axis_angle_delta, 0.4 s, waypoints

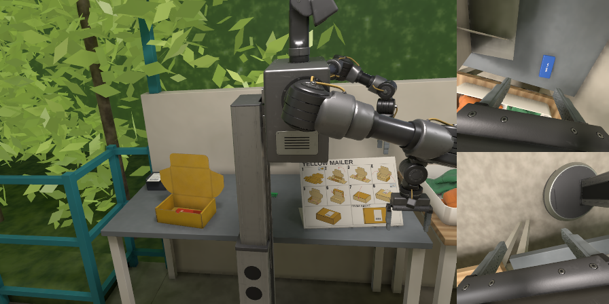R 410 14 942, 0 0 -100, -100 -1 0, 108. L 432 573 1036, 0 0 -100, -10 99 0, 84. Base. Camera 72 -1135 1624, -22 92 -33, 98 20 -8

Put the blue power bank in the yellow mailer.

right position: 0.0 -0.1 0.0; rotation: 0.99 0.08 -0.07 0.1
left position: -0.4 6.0 -14.2; rotation: 0.14 -0.44 0.89 0.8
base: 0.0 0.0 0.0
